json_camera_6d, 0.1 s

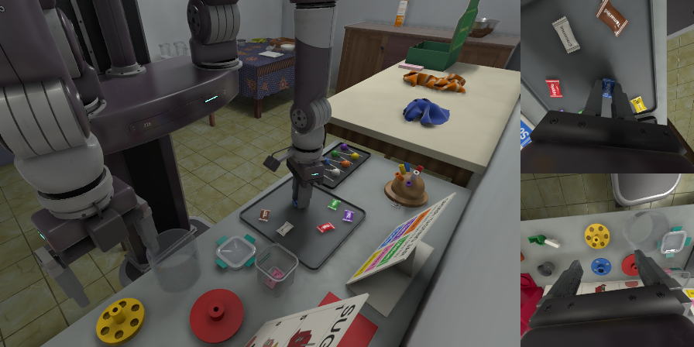R -198 129 381, 0 81 59, 60 -47 64, 94. L 100 62 674, 0 81 58, -31 -56 77, 20. Base. Camera 468, 0 -81 -59
{"right": {"position": [-0.198, 0.129, 0.381], "rotation": [-0.796, -0.356, 0.489, 0.605, -0.470, 0.643], "gripper": 0.094}, "left": {"position": [0.100, 0.062, 0.674], "rotation": [-0.952, 0.181, -0.249, -0.307, -0.556, 0.772], "gripper": 0.020}, "base": [0.000, 0.000, 0.000]}

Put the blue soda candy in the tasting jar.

{"right": {"position": [-0.199, 0.128, 0.381], "rotation": [-0.796, -0.355, 0.490, 0.605, -0.470, 0.643], "gripper": 0.094}, "left": {"position": [0.098, 0.048, 0.656], "rotation": [-0.940, 0.200, -0.276, -0.340, -0.550, 0.763], "gripper": 0.017}, "base": [0.000, 0.000, 0.000]}
